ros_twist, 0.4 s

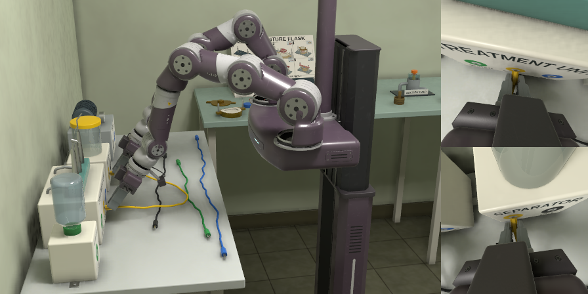R 568 -230 62, 59 -1 -81, -1 -100 0, 14. L 571 27 62, 59 0 -80, -1 -100 0, 14. Base. Camera 439 1632 843, -11 -93 -36, -99 13 -2

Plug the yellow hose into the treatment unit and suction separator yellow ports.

right_twist: {linear: {x: 0.020, y: 0.000, z: 0.002}, angular: {x: 0.00, y: -0.03, z: 0.01}}
right_gripper: {position: 0.000}
left_twist: {linear: {x: 0.019, y: -0.001, z: 0.001}, angular: {x: -0.02, y: -0.04, z: 0.00}}
left_gripper: {position: 0.000}
cmd_vel: {linear: {x: -0.001, y: 0.000}, angular: {z: -0.001}}
